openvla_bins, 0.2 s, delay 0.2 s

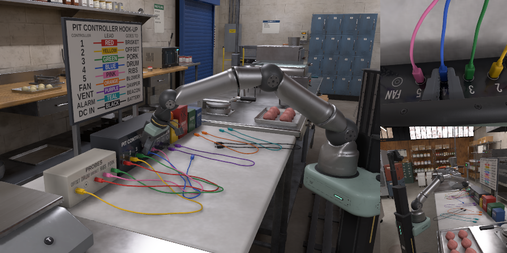R -164 89 1287, -41 82 40, -39 24 -89, 12. Camera 478, 1 -97 -26

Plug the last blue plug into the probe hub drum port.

128 128 127 129 128 128 62
